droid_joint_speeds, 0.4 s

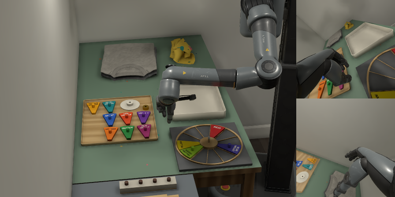R joints 108 33 -67 71 -106 88 -120, 588 92 488, 0 0 -100, 100 0 0, 96, tips 17 -13 122, 29 106 123, 6 107 125, -18 107 121. L joints -19 58 15 102 100 -80 -75, 384 444 101, 1 -7 -100, -35 93 -7, 24, tips 16 -26 124, 25 -67 125, 6 -67 125, -13 -40 66. Torso joints 716. Base. Camera 129 2055 1189, 17 -83 -52, -98 -18 -3

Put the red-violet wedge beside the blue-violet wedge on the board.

[0.00, 0.00, 0.00, 0.01, 0.00, 0.00, 0.01, 0.00, 0.000, 0.000, 0.000, 0.000, 0.000, 0.000, 0.000, 0.000, 0.000, 0.000, 0.000, 0.000, 0.61, -0.13, -0.50, -0.36, -0.39, 0.46, 0.56, 0.74, 0.000, 0.000, 0.000, 0.000, 0.000, 0.000, 0.000, 0.000, 0.000, 0.000, 0.000, 0.000, 0.003, 0.000, 0.000, 0.000]
